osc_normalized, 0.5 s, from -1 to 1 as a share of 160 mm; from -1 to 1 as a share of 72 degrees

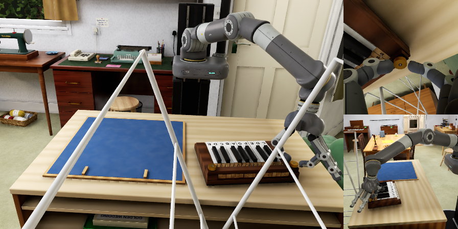R 787 315 66, 19 -8 -98, 59 80 5, 25, tips 0 -25 158, 30 120 161, 0 23 160, -30 124 158. Base. Camera 1553 -66 570, -91 -3 -42, -4 100 3

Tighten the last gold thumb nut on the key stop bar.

[-0.005, -0.002, -0.005, -0.006, -0.002, 0.688, 0.67, 0.000, 0.000, 0.000, 0.000, -0.017, 0.015, 0.000, 0.000, 0.000, 0.000, 0.000, 0.000, 0.000, 0.000, 0.000]
